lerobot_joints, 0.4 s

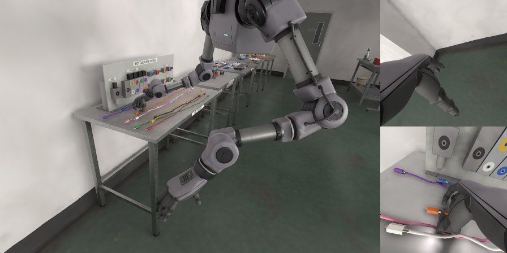R joints -10 25 79 4 -35 67, 421 -487 13, 24 25 -94, 63 -77 -5, 11, tips 16 28 109, 23 65 109, 5 44 75, -11 40 66, -27 38 59. L joints -33 29 112 14 -41 16, 311 392 64, 0 0 -100, -100 0 0, 96, tips 15 12 123, 26 -105 124, 5 -106 125, -16 -106 122, -40 -102 103. Torso joints 643. Base. Camera 409 810 542, -24 -86 -45, -97 24 5
{"right_j1.pos": -10.3, "right_j2.pos": 25.2, "right_j3.pos": 79.5, "right_j4.pos": 4.4, "right_j5.pos": -34.8, "right_j6.pos": 67.4, "right_grip.pos": 12, "right_thumb_x.pos": 15.5, "right_thumb_y.pos": 28.1, "right_thumb_z.pos": 108.5, "right_index_x.pos": 22.5, "right_index_y.pos": 64.8, "right_index_z.pos": 109.4, "right_middle_x.pos": 5.0, "right_middle_y.pos": 43.7, "right_middle_z.pos": 74.6, "right_ring_x.pos": -11.3, "right_ring_y.pos": 39.6, "right_ring_z.pos": 66.1, "right_little_x.pos": -27.1, "right_little_y.pos": 37.8, "right_little_z.pos": 59.4, "left_j1.pos": -33.1, "left_j2.pos": 28.8, "left_j3.pos": 112.1, "left_j4.pos": 14.4, "left_j5.pos": -40.5, "left_j6.pos": 16.3, "left_grip.pos": 100, "left_thumb_x.pos": 15.0, "left_thumb_y.pos": 12.0, "left_thumb_z.pos": 123.1, "left_index_x.pos": 25.9, "left_index_y.pos": -105.4, "left_index_z.pos": 124.4, "left_middle_x.pos": 5.0, "left_middle_y.pos": -106.2, "left_middle_z.pos": 125.3, "left_ring_x.pos": -16.1, "left_ring_y.pos": -106.3, "left_ring_z.pos": 121.7, "left_little_x.pos": -39.7, "left_little_y.pos": -102.0, "left_little_z.pos": 103.2, "t1.pos": 642.6, "forward.pos": 0.0, "left.pos": 0.0, "turn_left.pos": 0.0}

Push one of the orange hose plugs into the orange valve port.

{"right_j1.pos": -8.0, "right_j2.pos": 23.1, "right_j3.pos": 74.2, "right_j4.pos": 3.1, "right_j5.pos": -31.5, "right_j6.pos": 66.1, "right_grip.pos": 12, "right_thumb_x.pos": 15.5, "right_thumb_y.pos": 28.3, "right_thumb_z.pos": 108.5, "right_index_x.pos": 22.5, "right_index_y.pos": 64.5, "right_index_z.pos": 108.6, "right_middle_x.pos": 5.0, "right_middle_y.pos": 43.7, "right_middle_z.pos": 74.7, "right_ring_x.pos": -11.2, "right_ring_y.pos": 39.6, "right_ring_z.pos": 66.0, "right_little_x.pos": -26.7, "right_little_y.pos": 37.6, "right_little_z.pos": 60.1, "left_j1.pos": -33.2, "left_j2.pos": 29.0, "left_j3.pos": 112.1, "left_j4.pos": 14.5, "left_j5.pos": -40.5, "left_j6.pos": 16.4, "left_grip.pos": 100, "left_thumb_x.pos": 15.0, "left_thumb_y.pos": 11.9, "left_thumb_z.pos": 123.1, "left_index_x.pos": 25.9, "left_index_y.pos": -105.4, "left_index_z.pos": 124.4, "left_middle_x.pos": 5.0, "left_middle_y.pos": -106.2, "left_middle_z.pos": 125.3, "left_ring_x.pos": -16.1, "left_ring_y.pos": -106.3, "left_ring_z.pos": 121.7, "left_little_x.pos": -39.7, "left_little_y.pos": -102.0, "left_little_z.pos": 103.2, "t1.pos": 642.4, "forward.pos": -0.1, "left.pos": 0.0, "turn_left.pos": 0.0}
